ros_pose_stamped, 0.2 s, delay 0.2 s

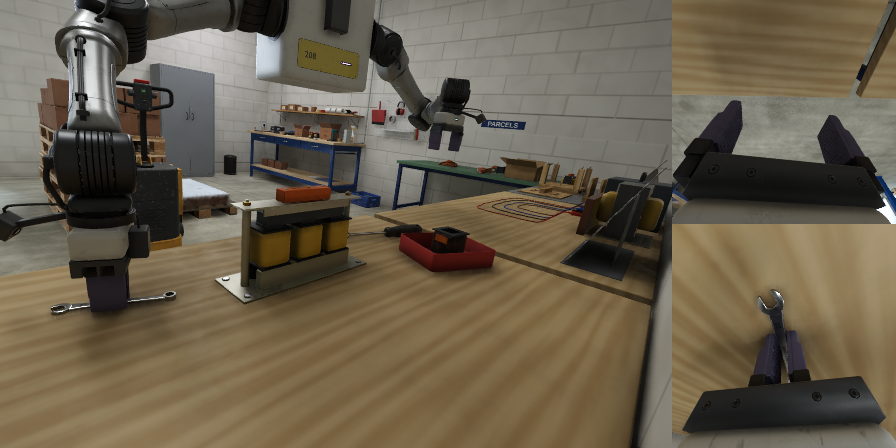R 482 -573 12, 0 0 -100, -98 21 0, 12. L 249 373 228, 0 0 -100, 0 -100 0, 94. Base. Camera 962 -583 252, -77 58 -27, 58 81 10
right_pose: {position: {x: 0.4824, y: -0.5732, z: 0.0120}, orientation: {x: -0.628, y: 0.778, z: 0.000, w: 0.000}}
right_gripper: {position: 0.0118}
left_pose: {position: {x: 0.2495, y: 0.3733, z: 0.2277}, orientation: {x: 1.000, y: 0.000, z: -0.001, w: 0.000}}
left_gripper: {position: 0.0940}
base: {forward: 0.0000, left: 0.0000, turn_left: 0.000}

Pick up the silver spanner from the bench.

right_pose: {position: {x: 0.4826, y: -0.5728, z: 0.0220}, orientation: {x: -0.626, y: 0.780, z: -0.002, w: 0.001}}
right_gripper: {position: 0.0000}
left_pose: {position: {x: 0.2494, y: 0.3734, z: 0.2278}, orientation: {x: 1.000, y: 0.000, z: 0.000, w: 0.000}}
base: {forward: 0.0001, left: 0.0000, turn_left: 0.000}
